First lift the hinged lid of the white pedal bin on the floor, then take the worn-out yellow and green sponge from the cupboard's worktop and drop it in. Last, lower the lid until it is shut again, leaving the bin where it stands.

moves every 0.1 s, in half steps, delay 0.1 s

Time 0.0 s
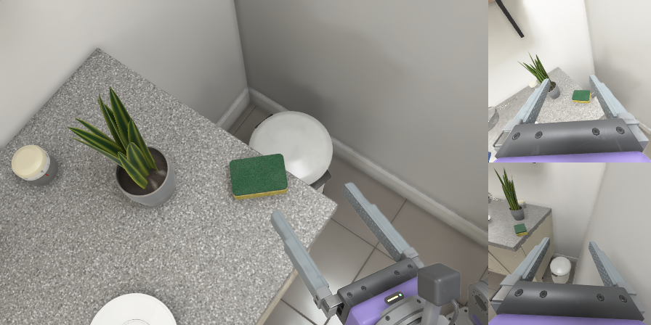C569 R595634354415534541543500590080e669606227 L507624286455531583589524539080e632614199

hold
R500506500 L500506500
R500520500e500516500 L500518500e500516500
R500532500e500532500 L500532500e499532503
R500532500e498538501 L500532500e500536504
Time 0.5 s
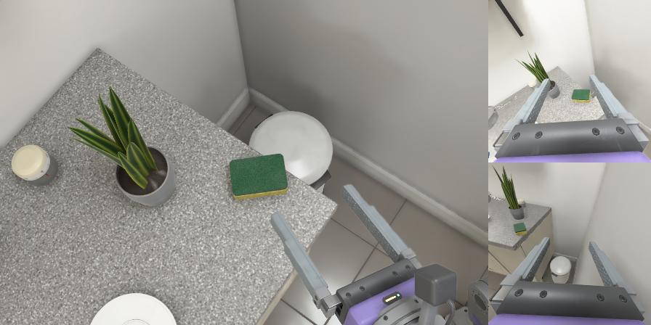C569 R595637354415534541543500590080e669607227 L507627287455531583589524539080e632615199

R500518500e499524498 L500520500e500524504
R500506500 L500506500
hold
hold
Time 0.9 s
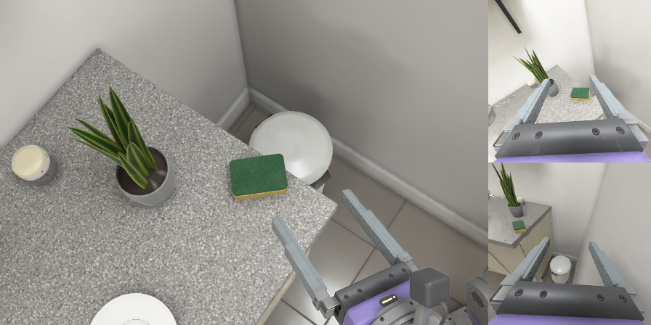C569 R595640354415534541543500590080e669612227 L507631286455531583589524539080e632620200

L500502500
hold
L500508504497502499500
L506522513492504498500
L512542528485508498500
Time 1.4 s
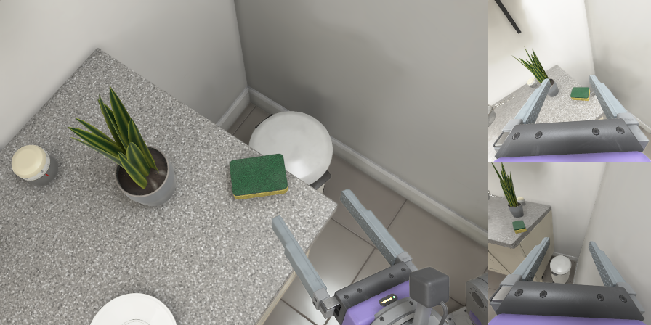C569 R595640354415534541543500590080e669612227 L507631287455532583589524539080e632620199

L518562541477512498500
L522578550471514499500
L524590558468516498500
L525594560468518498500
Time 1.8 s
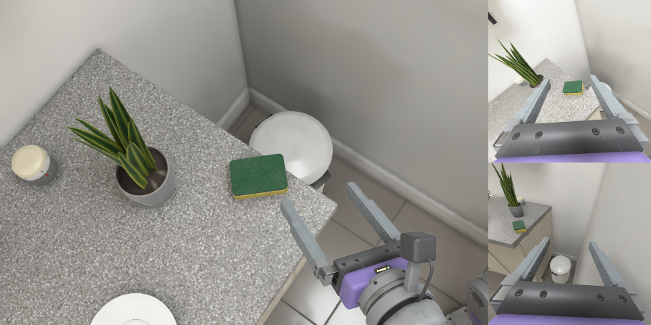C569 R595640354415534541543500590080e669612227 L510644295462545581592528528080e625617194

L525594560469516500500
L525592560471516502500
L525592560473516502500
L525592560476516503500
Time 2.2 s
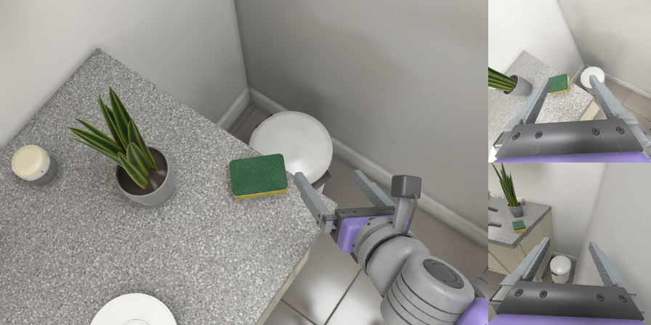C569 R595640354415534541543500590080e669612227 L516664308471562573594532510080e611613193

L527592559477516505500
L526590557478516506500
L526592557480514505500
L523592556483514506500
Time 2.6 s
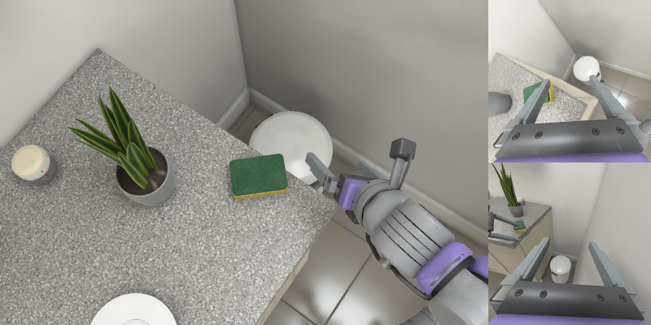C569 R595640354415534541543500590080e669612227 L521684321476573565593536493080e597610201

L522592555484514508500
L521594553484514508500
L520596551485514507500
L517598546488514507500
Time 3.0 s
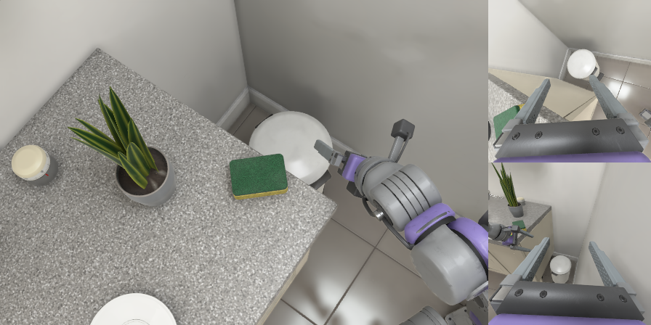C569 R595640354415534541543500590080e669612227 L526704333478579557589540479080e586612215

L514600541488512507500
L510602536488512507500
L506606532491512508500
L503606528493514507500
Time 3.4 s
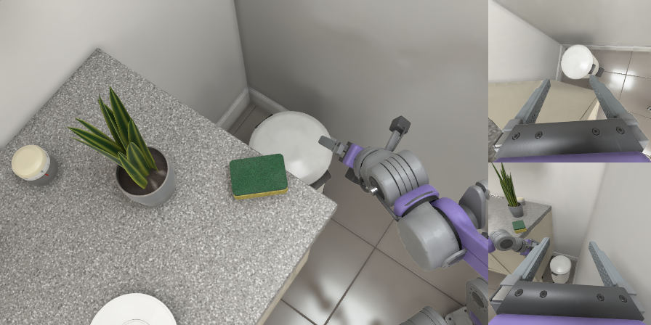C569 R595640354415534541543500590080e669612227 L529725342479583552584542467080e578617232

L500606523493514507500
L501608521493512507500
L500608519493512507500
L497608518494512506500
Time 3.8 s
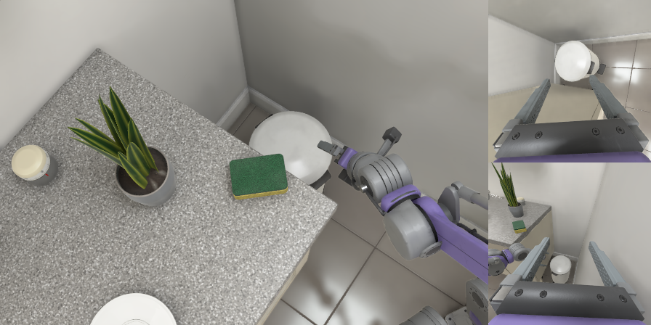C569 R595640354415534541543500590080e669612227 L529749347479584550578545457080e571628249

L496608517494512506500
L496608517493512507500
L498608515494512509500
L497610514495512508500
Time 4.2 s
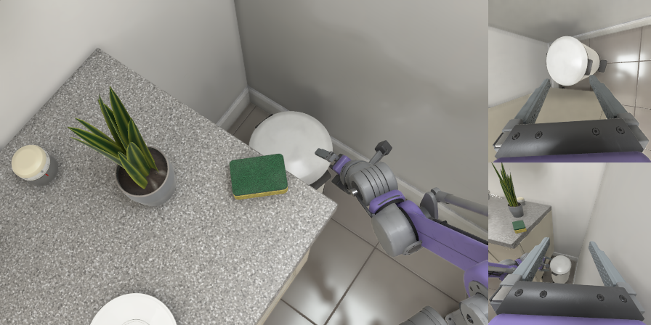C569 R595640354415534541543500590080e669612227 L529772351479585548572547448080e565644264

L494610513494512506500
L494608513494512506500
L495606515494514509500
L496596512495512508500
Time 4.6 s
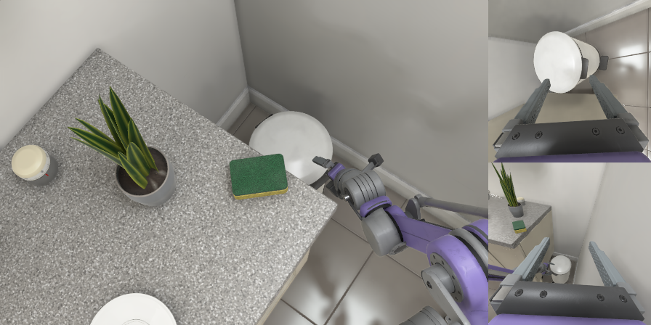C569 R595640354415534541543500590080e669612227 L528796354479586547564549441080e561664275

L495580510494510506500
L495558508496508505500
L499536506
L499518503498502501500
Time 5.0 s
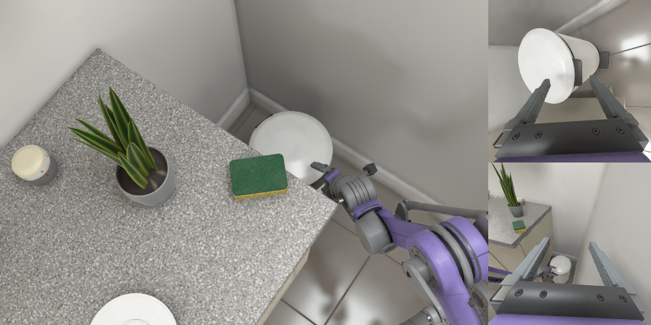C569 R595640354415534541543500590080e669612227 L527813356478586546556550434080e559680280

hold
hold
hold
L496508505507502503500
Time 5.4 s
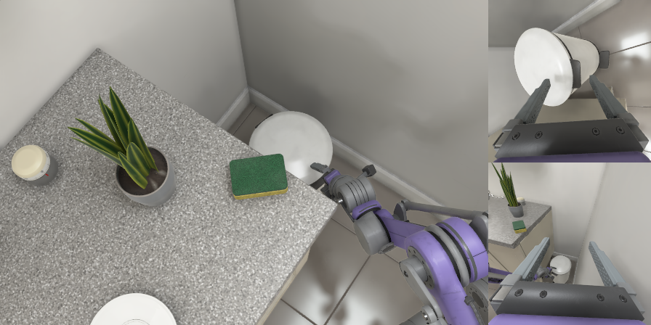C569 R595640354415534541543500590080e669612227 L527816357478586545555550433080e559683280

L490520511512502509500
L484532519515502512500
L481536526516502514500
L481530526514502510500
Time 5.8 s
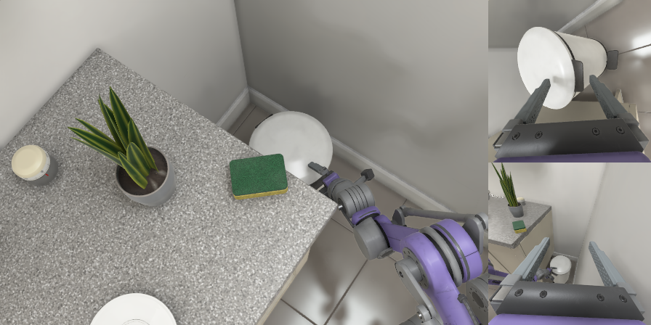C569 R595640354415534541543500590080e669612227 L524821360473581553551558437080e559689281

L484518519509500506500
L490498514505500504500
L494478509
L496458505499500498500
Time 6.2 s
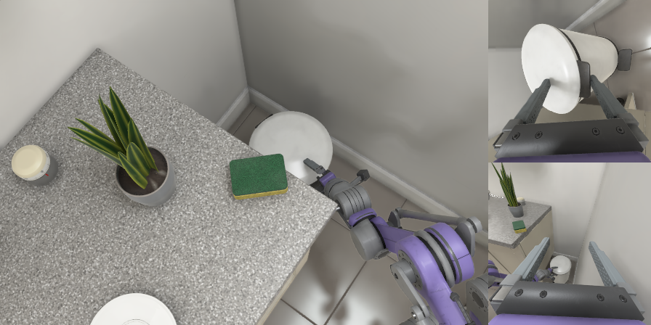C569 R595640354415534541543500590080e669612227 L521823364470576558548564440080e559696281

L494442506
L490422511
L486406518
L480400524
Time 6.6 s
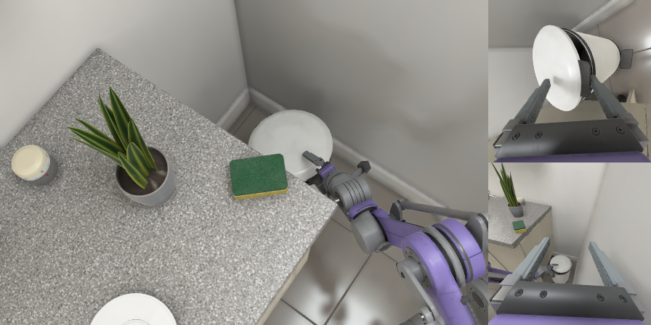C569 R595640354415534541543500590080e669612227 L520809365471577557549563440080e559685280

L475400532502500503500
L469400538506500506500
L465402543509500506500
L461408548511500507500
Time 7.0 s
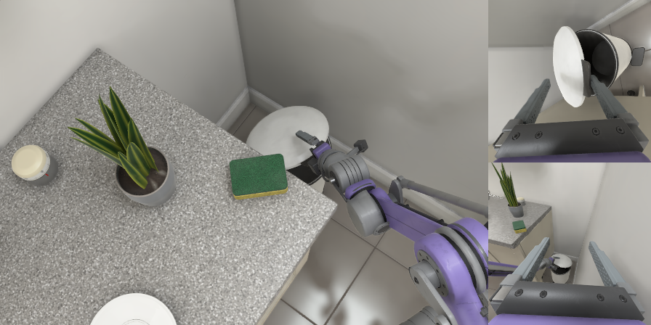C569 R595640354415534541543500590080e669612227 L515788372469575558547565441080e559669276

L457412552514500510500
L453418557515500512500
L449426562514500510500
L445434567512500509500
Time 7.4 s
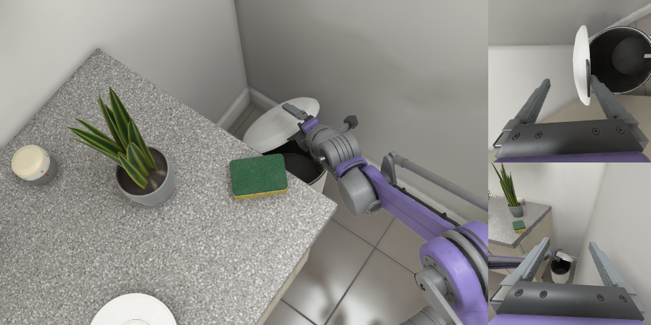C569 R595640354415534541543500590080e669612227 L505770383464567565543573447080e559663274

L443442571511500510500
L440454575510500508500
L440464575509500506500
L448476565508500505500
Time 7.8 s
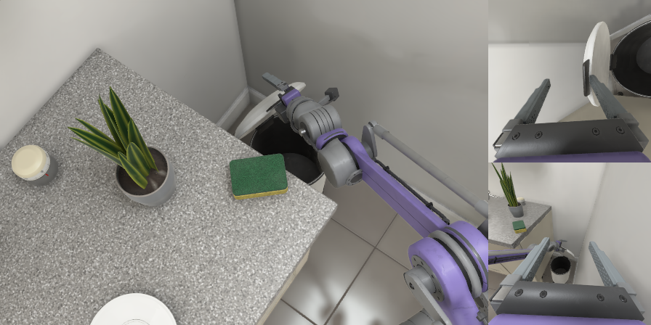C569 R595640354415534541543500590080e669612227 L494759397461561569539579452080e557668275

L459486551505500504500
L471492537505500504500
L479496527
L490498514
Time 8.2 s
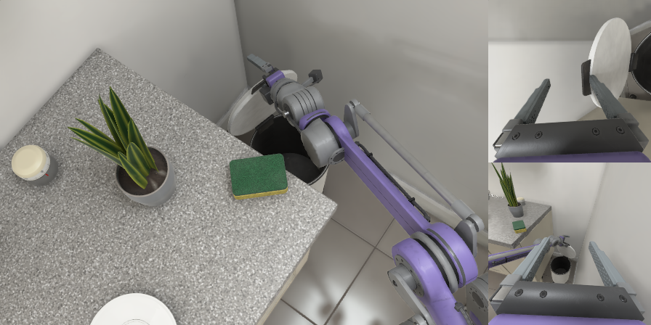C569 R595640354415534541543500590080e669612227 L485755409459557571536582455080e554682278

hold
L500500500
hold
L502500499
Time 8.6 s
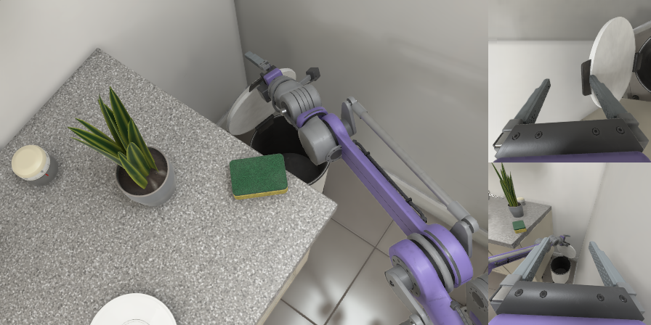C569 R595640354415534541543500590080e669612227 L484755410459557571536582455080e554686278

L505490492493500500500
L509476485486500500500
L514456470478502499500
L519442455471502499500
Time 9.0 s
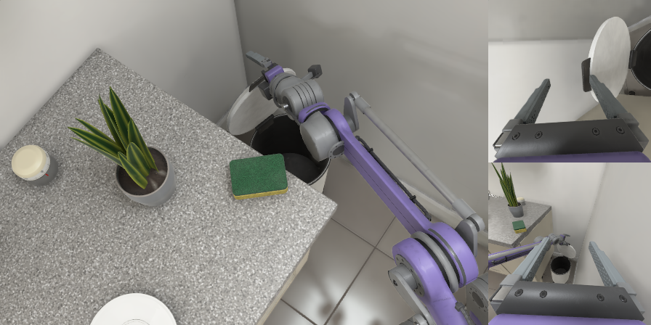C569 R595640354415534541543500590080e669612227 L485752408459562567536579450080e555682278

L521428442467504499500
L520420434467504499500
L519418427468506501500
L516420427472506503500
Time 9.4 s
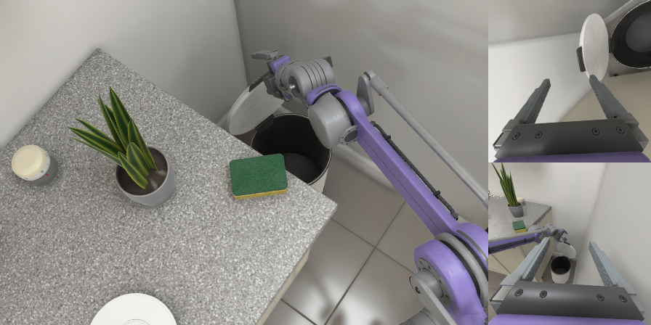C569 R595640354415534541543500590080e669612227 L489736395461576552535564432080e557663273

L513420426474506504500
L513420426474506504500
L512420424475506506500
L514420423475506506500
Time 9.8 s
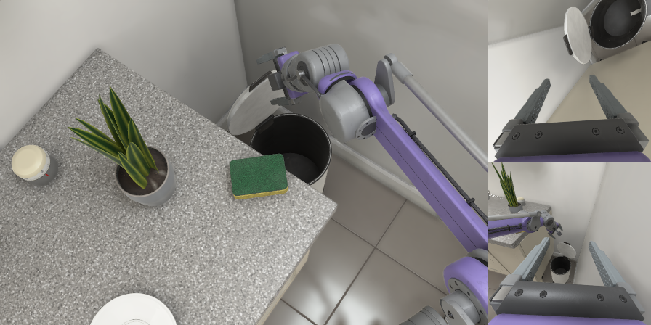C569 R595640354415534541543500590080e669612227 L493719379461584538529551419080e561646265

L513420422477506505500
L511422423477506505500
L509424419476504508500
L508426418476506508500
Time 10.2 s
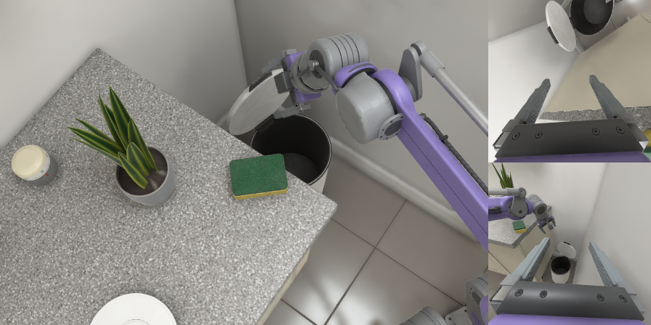C569 R595640354415534541543500590080e669612227 L495702362459587526523537410080e566634255

L507430413478506506500
L504434408478506506500
L499442404476506508500
L497450401475506506500
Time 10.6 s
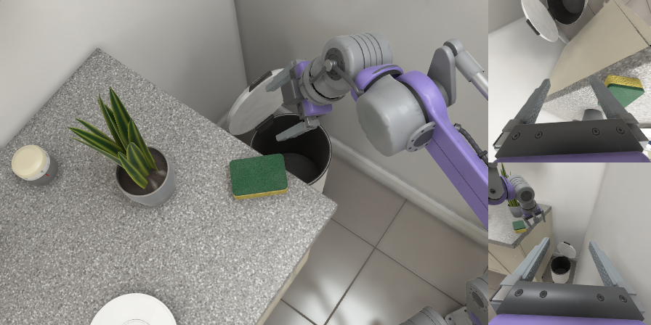C569 R595640354415534541543500590080e669612227 L496687343455588513517523404080e571624244

L496458402478506506500
L491466406480506505500
L491476425484506505500
L494484449489504505500
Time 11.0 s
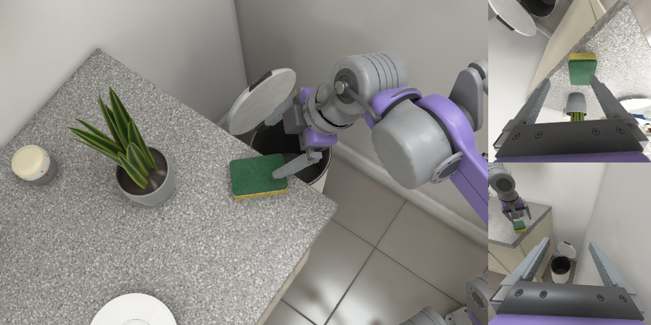C569 R595640354415534541543500590080e669612227 L495678322452588502512509401080e576617232

L498492473
L499498491
hold
hold
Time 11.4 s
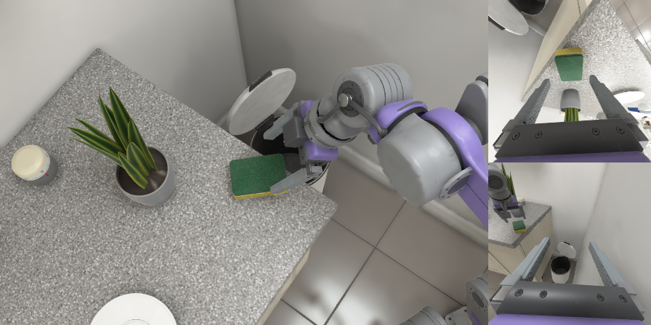C569 R595640354415534541543500590080e669612227 L495677317450587500510506401080e578616228

hold
hold
L494514501499500498500
L486530504
L479548504
